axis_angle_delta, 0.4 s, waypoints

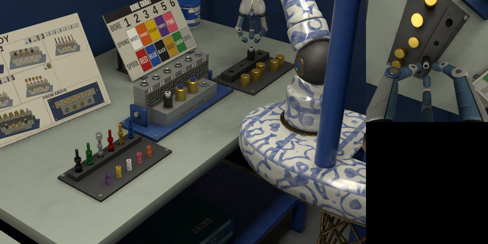R 481 -361 118, -1 0 -100, 100 0 -1, 26, tips 0 -21 147, 18 10 147, -18 10 146. Base. Camera -531 1280 938, 54 -67 -52, -78 -62 -1

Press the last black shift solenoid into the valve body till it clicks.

position: 0.0 -0.9 -1.3; rotation: -0.59 -0.81 -0.01 0.9; thumb: 0.0 0.1 0.0; index: -0.1 0.0 -0.1; middle: 0.0 0.0 0.0
base: 0.0 -0.1 0.0
